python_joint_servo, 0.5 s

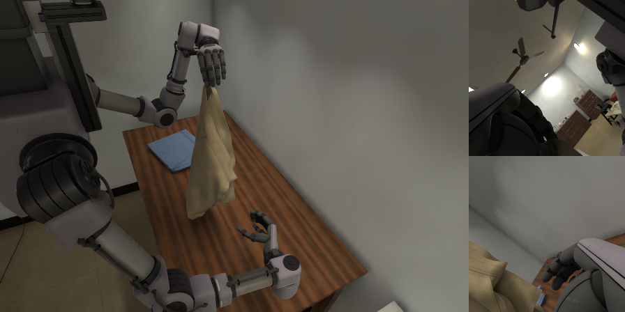R joints 18 21 68 107 -89 -3, 470 -178 260, -47 88 -4, 88 47 -2, 62, tips 15 8 125, 24 86 126, 5 85 125, -14 86 122, -35 82 111. L joints 52 8 110 113 -101 -28, 431 45 667, -13 -70 -70, 36 62 -70, 0, tips 17 -47 121, 21 -58 125, 5 -56 124, -11 -52 122, -29 -53 109. Torso joints 593. Base. Camera 149 -645 1015, 37 67 -64, 89 -45 4
right.servo_j([0.316, 0.365, 1.191, 1.874, -1.546, -0.047])
right.gripper.move(0.062)
right.move_thumb(0.015, 0.008, 0.125)
right.move_index(0.024, 0.086, 0.126)
right.move_middle(0.005, 0.085, 0.125)
right.move_ring(-0.014, 0.086, 0.122)
right.move_little(-0.035, 0.082, 0.111)
left.servo_j([0.906, 0.136, 1.924, 1.969, -1.759, -0.491])
left.gripper.move(0.000)
left.move_thumb(0.017, -0.047, 0.121)
left.move_index(0.021, -0.058, 0.125)
left.move_middle(0.005, -0.056, 0.124)
left.move_ring(-0.011, -0.052, 0.122)
left.move_little(-0.029, -0.053, 0.109)
torso.move(0.593)
base.move(0.000, 0.000, 0.000)

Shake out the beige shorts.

right.move_little(-0.036, 0.085, 0.109)
left.servo_j([0.907, 0.137, 1.924, 1.970, -1.758, -0.490])
left.move_thumb(0.019, -0.069, 0.109)
left.move_index(0.020, -0.041, 0.118)
left.move_middle(0.005, -0.048, 0.121)
left.move_little(-0.029, -0.052, 0.109)
